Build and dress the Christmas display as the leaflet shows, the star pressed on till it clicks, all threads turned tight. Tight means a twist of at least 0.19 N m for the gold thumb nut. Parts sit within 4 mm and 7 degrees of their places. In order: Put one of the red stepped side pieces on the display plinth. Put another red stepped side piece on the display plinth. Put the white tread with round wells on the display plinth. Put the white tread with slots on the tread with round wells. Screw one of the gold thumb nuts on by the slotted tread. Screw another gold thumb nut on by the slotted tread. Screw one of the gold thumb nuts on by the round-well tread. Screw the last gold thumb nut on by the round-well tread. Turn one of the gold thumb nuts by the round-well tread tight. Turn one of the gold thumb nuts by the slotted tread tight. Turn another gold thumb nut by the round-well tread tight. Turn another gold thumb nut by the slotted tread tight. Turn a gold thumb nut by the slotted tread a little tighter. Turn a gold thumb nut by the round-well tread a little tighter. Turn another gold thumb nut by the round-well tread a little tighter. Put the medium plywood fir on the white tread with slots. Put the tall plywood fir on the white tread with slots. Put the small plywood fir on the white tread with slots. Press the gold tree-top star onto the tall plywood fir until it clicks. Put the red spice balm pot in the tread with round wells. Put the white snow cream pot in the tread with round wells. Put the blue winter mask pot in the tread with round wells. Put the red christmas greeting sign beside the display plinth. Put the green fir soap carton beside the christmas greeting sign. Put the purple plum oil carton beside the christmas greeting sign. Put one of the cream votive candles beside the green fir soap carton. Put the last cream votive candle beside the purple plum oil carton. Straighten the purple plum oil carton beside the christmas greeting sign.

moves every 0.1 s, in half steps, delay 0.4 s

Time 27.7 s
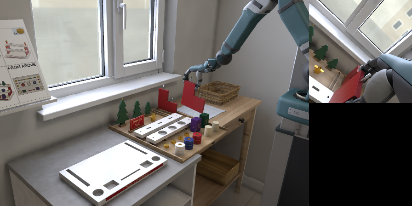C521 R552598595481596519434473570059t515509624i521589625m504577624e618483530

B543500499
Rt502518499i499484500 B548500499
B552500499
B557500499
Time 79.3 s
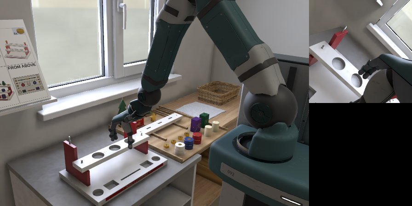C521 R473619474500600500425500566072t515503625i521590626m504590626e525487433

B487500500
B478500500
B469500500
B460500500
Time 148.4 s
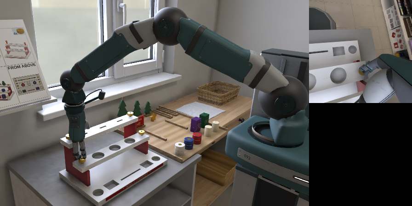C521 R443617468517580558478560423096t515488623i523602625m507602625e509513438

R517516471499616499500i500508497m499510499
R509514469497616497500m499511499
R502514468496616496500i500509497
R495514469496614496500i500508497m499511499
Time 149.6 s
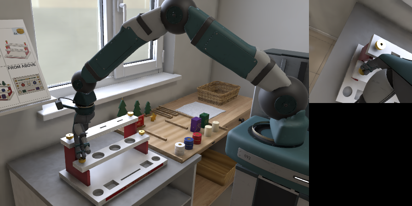C521 R444617448520581445469559575096t515488623i524609623m506604626e513505436

R474518513499614499500i500501500
R478518518499608499500i499500500m500515497
R488518511499568499500i499499500
hold
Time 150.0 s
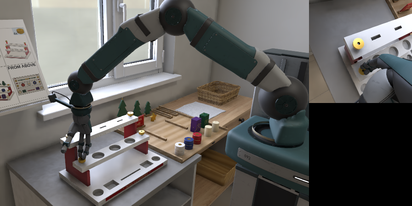C521 R435616449472580446534560572096t515488623i525609623m506605626e512506435

Ri499500500
Ri500501500m500516497
Rm499516497
hold
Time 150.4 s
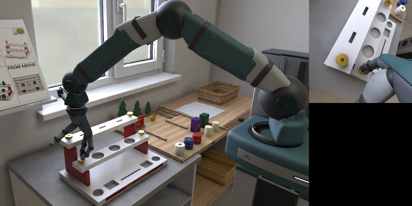C521 R431617453448580471570560538096t515488623i524606624m507605625e511508434

R500514497
R500496497m499517497
R502480496500494503500
R510482488500454503500m498513497
R518492481501412501500m499499500
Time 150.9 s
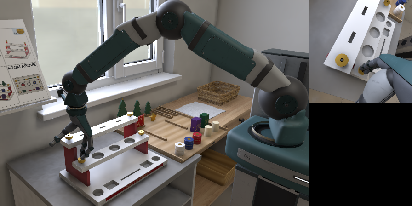C521 R431617453448580471570560538096t515488623i524606624m507605625e511509434

R523500481501392501500m500488502
R527502485500388500500m501486502
R531502493500388500500
R534502498500390500500m500496501
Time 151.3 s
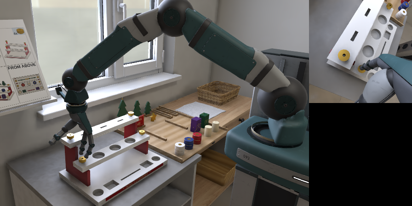C521 R432614451452580463564560548096t515488623i524606624m506621623e512506434

R531502504500390500500
R529502511500390500500
R526502516500390500500
R522500523500390500500
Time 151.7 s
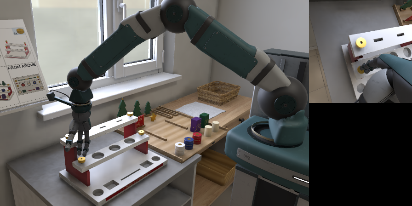C521 R440614447501580440498560580096t515488623i524606624m507607625e514504435

R517502527500388500500
R512504530500388500500
R505502531500388500500
R499500531500386500500
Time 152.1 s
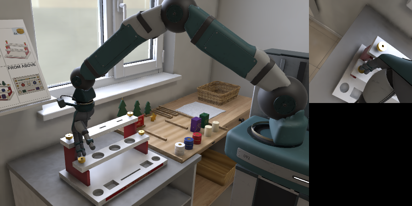C521 R447614450541580456445560559096t515488623i524606624m506607625e514504436

R492502532500384500500
R485502531500384500500
R478500526500386500500
R473502517500384500500
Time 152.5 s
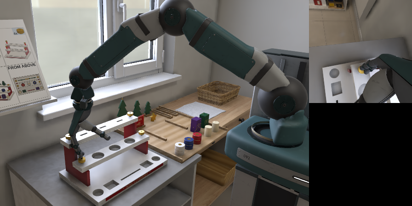C521 R451615458560580502420560498096t515488623i524606624m506607625e513507438

R470502512500384500500
R467500506500384500500
R467502500500382500500
R469504493500390500500
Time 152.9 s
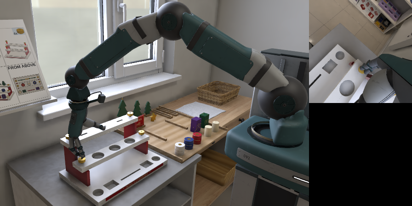C521 R447615467537580547450560437096t515488623i524606624m506607625e511510438

R482514492500432500500
R494522497500484500500
R511518506500546500500
R524516511500596500500
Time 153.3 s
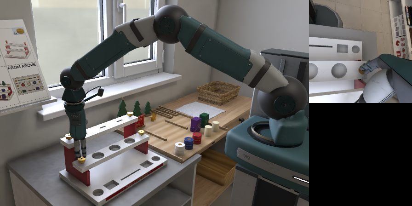C521 R438615468487580559517560422096t515488623i524606624m506607625e510512437

R532516508500616503500m500504500
R534516501500620503500i500502499
R533514494500620500500m500505500
R530514488500620500500i499504499m501506500
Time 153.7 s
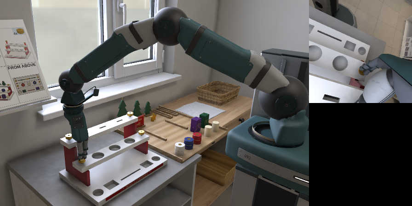C521 R437617468484580558522560423096t515488623i524604625m506603625e509513437

R526514481500620500500i499505498m501507499
R522514477500618500500m501508499
R515514472499618499500i499506498
R509514469497618497500m501508499
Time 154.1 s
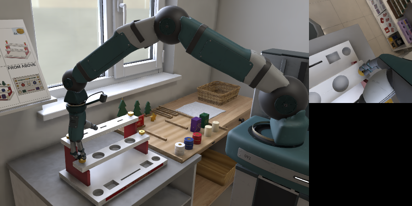C521 R445617467528580553462560430096t515488623i524603625m506603626e510512438

R502514468497616497500i498505498m500508499
R495514469497616497500m500509499
R490514471496614496500i498505497
R484514474496614496500
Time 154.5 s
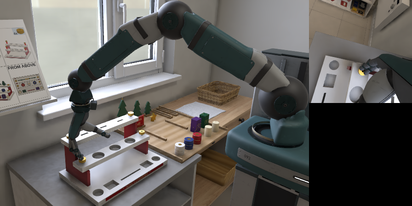C521 R450617460558581512421559484096t515488623i525604624m506604625e512509438

R477514478496614496500i499502499m501510499
R475514482496614496500i500499500
R472514488496614496500i500496502m501511499
R470514495496614496500i501496502
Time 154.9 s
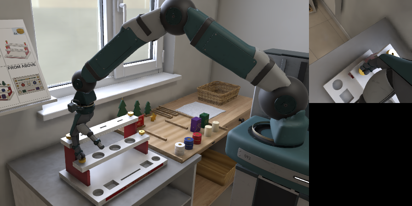C521 R448617452546582464435558549096t515488623i523606623m506604625e513506437

R470514500496614496500i501499501m500512499
R471516508497614497500i501501500
R474516513499614499500m500512499
R478516518499608499500m500513498
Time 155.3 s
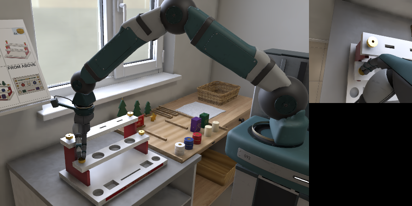C521 R440617448503580441493559580096t515488623i523606623m507604625e513505436

R488516511500568500500m500514498
R496516504500526500500
Rm499515498
Ri500501500
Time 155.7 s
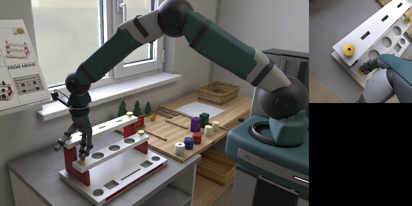C521 R432617451458580457555560557096t515488623i523605624m507604626e511507435

hold
Ri500501499m499516497
hold
Rm498517496
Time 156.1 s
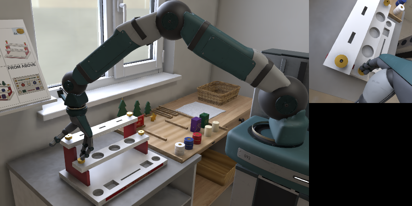C521 R431617453448580471571560538096t515488623i524605624m507604626e510509434

hold
R499514499i500500501m498518496
R500498497i500499501
R502480496500496503500i500499501
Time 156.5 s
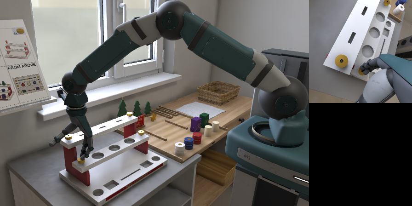C521 R431617453448580471571560538096t515488623i524606624m507604626e510509434

R509482489500458503500
R516492482500416503500m499499500
R525500480501394501500m501488503
R529502484501390501500m501486503
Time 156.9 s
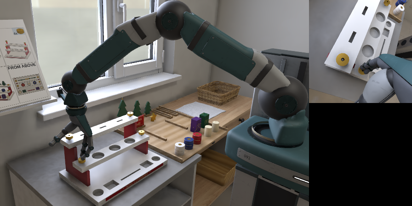C521 R430616453448580471571560538096t515488623i524607624m507610625e511508434

R530500491500390500500
R533502497501388499500
R532502505500388500500m500498500
R529502511500390500500
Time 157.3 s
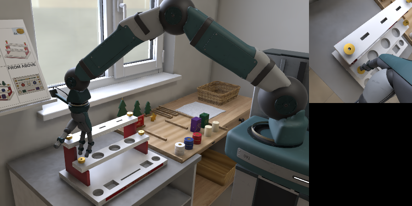C521 R435614449469580448540560569096t515488623i524606624m505617623e513505434

R526502516500390500500
R523502522500390500500
R517502527500388500500
R513502529500388500500
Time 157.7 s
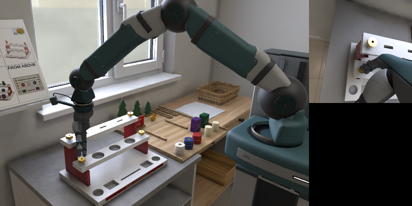C521 R443614448518580443475560576096t515488623i524606624m506607625e514504436

R506502533500388500500
R499502534500386500500
R492502532500386500500
R485502528500386500500
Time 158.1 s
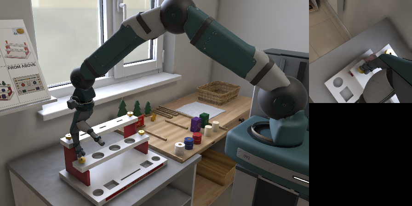C521 R450615454555580476427560532096t515488623i524606624m506606625e514505437

R479500525500384500500
R474502519500384500500
R471502513500384500500
R466500507500382500500
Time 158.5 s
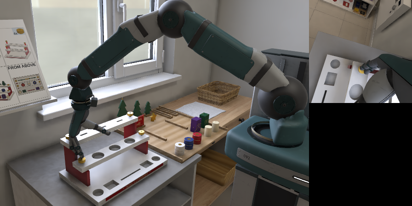C521 R450615463554580526427560466096t515488623i524606624m506606625e512508438

R465500500500382500500
R469502493500388500500
R482512492500428500500
R494522497500478500500
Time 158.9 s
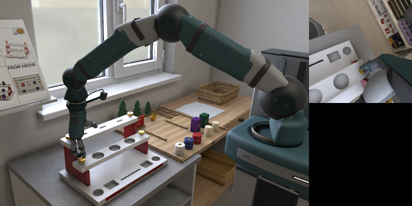C521 R443615468515580558480560423096t515488623i524606624m506606625e510511438

R510518505500540500500
R522514509500592500500
R529514508501614501500m501503500
R534514501500620503500i500502499m500504500
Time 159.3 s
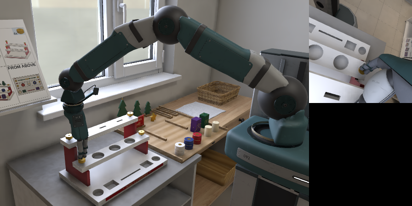C521 R435616467471580553538560430096t515488623i524606624m506606625e509512436

R534514495501620501500
R530514488500620500500i499504499m500505501
R526512481500620500500m500507500
R522512477500618500500i499507498m500508500
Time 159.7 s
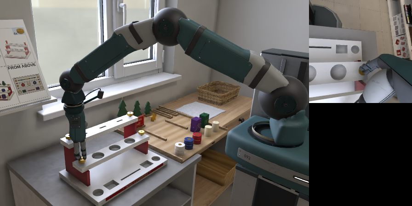C521 R440617468502580560498560420096t515488623i524604625m506604625e509513437

R516514474499618499500i499507498m501508500
R510514469497618497500m501509500
R502514468497616497500i499507497m501509499
R497514467497614497500
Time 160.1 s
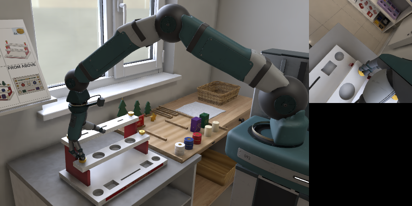C521 R449617463550580532431559459096t515488623i524603625m506603626e511510438

R491514470496614496500m500510498
R485514473496614496500m500510498
R478514477496614496500m500510498
R475514482496614496500i500502499m501511499
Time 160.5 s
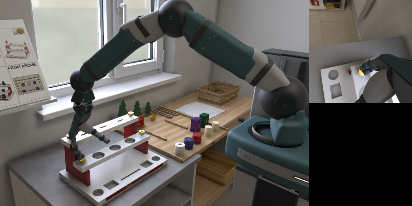C521 R450617456557581488420558517096t515488623i524605624m506603626e513507438

R472514488496614496500
R470514495496614496500i501501500m501511499
R470516500496614496500i501499501
R470516506497614497500i500498501
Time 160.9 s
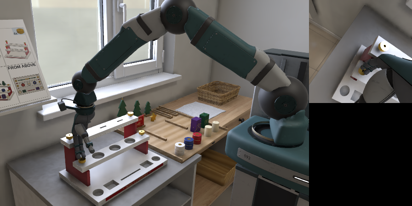C521 R445617449527581448459558570096t515488623i523608623m506605625e513505436

R474516513497614497500i500497500m500512498
R478516518499610499500i500497500
R487516512500574500500i500497500m499513498
Ri500500501
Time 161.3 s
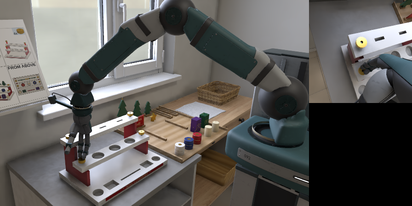C521 R436617448479580443525560576096t515488623i524608623m507605625e512506435

Ri500501501
Ri500501500m499514498
hold
Rm499515498
